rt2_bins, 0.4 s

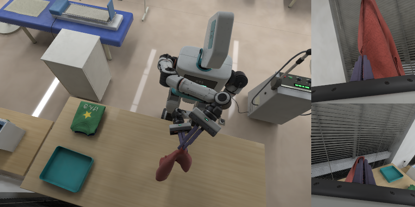R 632 -43 1374, 83 -45 -34, -48 -88 0, 3. L 568 3 1115, 90 34 27, 37 -93 -7, 3. Base. Camera 827 -117 2100, -44 -10 -89, -27 96 2

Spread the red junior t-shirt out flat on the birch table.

0 128 128 128 128 129 126 245 128 127 127 127 128 128 255 128 128 128
